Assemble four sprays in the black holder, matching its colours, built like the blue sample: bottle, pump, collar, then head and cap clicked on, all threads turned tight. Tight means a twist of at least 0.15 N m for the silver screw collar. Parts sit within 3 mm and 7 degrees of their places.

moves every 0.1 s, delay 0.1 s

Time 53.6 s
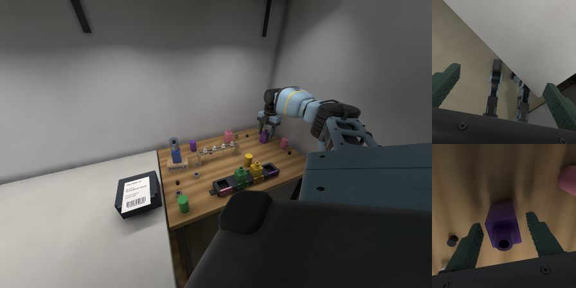C534 R571602424500600500563500422058e588543349 L418546244500600500554500584110e405506170 E443534

R500501500
hold
R500500500500500500460
R500500500500500500460
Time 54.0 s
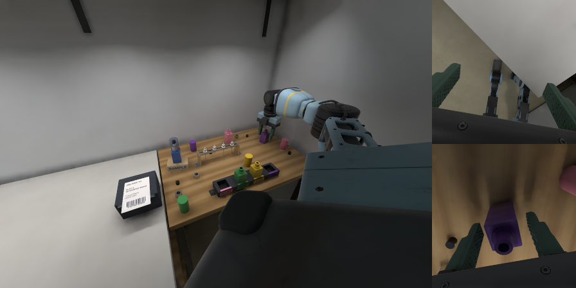C534 R571603424500600500563500422057e588543349 L418546244500600500554500584110e405506170 E443534

R500500500500500500460
R500500500500500500464
hold
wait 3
R500494498500498500500
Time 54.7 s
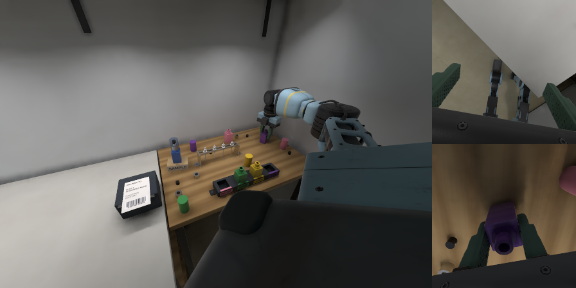C534 R571603424500600500563500422036e588543349 L418546244500600500554500584110e405506170 E443534

R499488494500496500500
R497484486500492500500
R496484478500487500500
R495486473500483500500
